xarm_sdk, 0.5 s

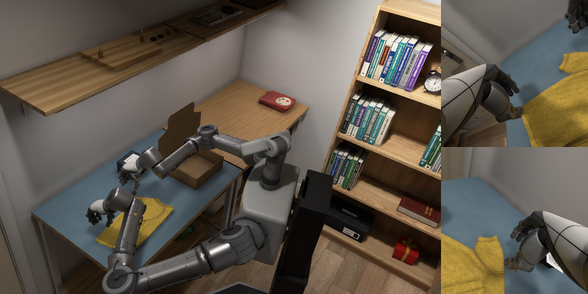R 681 -119 880, 0 0 -100, 99 -17 0, 48, tips 13 18 134, 25 82 136, 6 82 135, -11 83 132. L 673 119 878, 0 0 -100, -99 16 0, 34, tips 15 -26 134, 25 -76 136, 6 -77 135, -11 -78 132. Base. Camera -13 1072 2161, 19 -78 -60, -95 -31 10
right.set_servo_cartesian([680.8, -118.9, 879.9, 179.8, 0.1, 80.3])
right.set_gripper_position(391)
right.move_thumb(13.3, 18.3, 133.9)
right.move_index(24.7, 82.0, 135.5)
right.move_middle(6.4, 82.4, 135.4)
right.move_ring(-11.0, 83.4, 131.6)
left.set_servo_cartesian([672.6, 119.1, 878.4, -180.0, 0.0, -99.4])
left.set_gripper_position(283)
left.move_thumb(14.6, -26.1, 134.0)
left.move_index(24.8, -76.3, 135.5)
left.move_middle(6.2, -77.3, 135.2)
left.move_ring(-11.2, -77.9, 131.5)
base.move(0.0, 0.0, 0.0)

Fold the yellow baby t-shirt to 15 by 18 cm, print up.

right.set_servo_cartesian([695.4, -97.3, 851.1, 179.9, 0.1, 80.8])
right.set_gripper_position(336)
right.move_thumb(13.5, 20.9, 134.5)
right.move_index(24.7, 79.2, 135.5)
right.move_middle(6.4, 79.8, 135.4)
right.move_ring(-11.0, 80.6, 131.6)
left.set_servo_cartesian([670.6, 121.7, 840.6, -180.0, 0.0, -99.3])
left.set_gripper_position(284)
left.move_thumb(14.6, -25.1, 133.8)
left.move_index(24.8, -75.6, 134.9)
left.move_middle(6.2, -75.6, 135.2)
left.move_ring(-11.1, -76.0, 131.5)
